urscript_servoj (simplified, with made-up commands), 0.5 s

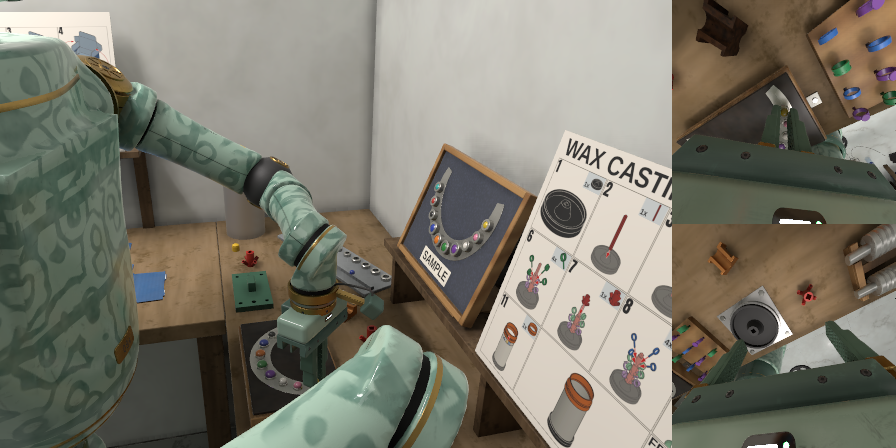R joints 61 59 -58 103 112 -116 81, 456 -342 962, 0 0 -100, -8 -100 0, 110. L joints 62 20 -79 102 97 -116 84, 398 45 882, 0 0 -100, -52 -85 0, 11. Torso joints 367. Base. Camera 417 -593 1394, 2 92 -39, 100 -1 1
right: servoj([1.0574, 1.0343, -1.0134, 1.7981, 1.9595, -2.0280, 1.4185])
right: rq_move(0)
left: servoj([1.0796, 0.3495, -1.3797, 1.7769, 1.6947, -2.0176, 1.4703])
left: rq_move(229)
set_torso([0.367])
set_base([0.000, 0.000, 0.0000])

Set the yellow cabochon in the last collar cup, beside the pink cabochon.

left: servoj([1.0609, 0.3490, -1.3821, 1.7681, 1.6672, -2.0013, 1.4542])
left: rq_move(232)
set_base([0.000, 0.000, -0.0002])
